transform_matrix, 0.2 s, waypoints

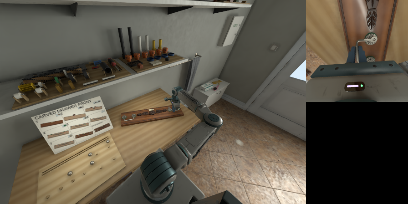R 356 -505 66, 0 1 -100, 87 -50 0, 10. Base. Camera -14 94 775, 55 -50 -67, -67 -74 0
matrix: 0.499 0.867 0.000 0.356 0.867 -0.499 0.007 -0.505 0.006 -0.004 -1.000 0.066; gripper: 0.010
base: 0.000 0.000 0.000

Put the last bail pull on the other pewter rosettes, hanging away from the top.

matrix: 0.499 0.866 0.000 0.353 0.866 -0.499 0.007 -0.512 0.006 -0.004 -1.000 0.062; gripper: 0.000
